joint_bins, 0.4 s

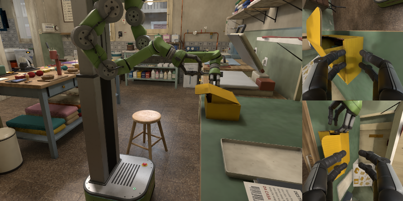R joints -43 -45 65 97 -16 -79 62, 493 -13 1042, 88 3 -47, 47 2 88, 29, tips 18 -23 147, 18 22 147, -18 23 146, -18 -22 147. L joints 7 18 41 32 83 -117 -56, 598 84 897, 0 -69 -72, 2 72 -69, 33, tips 19 24 147, 18 -25 147, -18 -24 147, -18 24 147. Torso joints 739. Base. Camera 494 -1072 1218, -23 92 -33, 97 24 0

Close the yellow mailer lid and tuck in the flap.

118 127 100 133 73 165 156 59 128 128 128 128 128 128 128 128 128 128 128 128 128 128 128 128 128 128 128 36 128 128 128 128 128 128 128 128 128 128 128 128 128 128 128 128
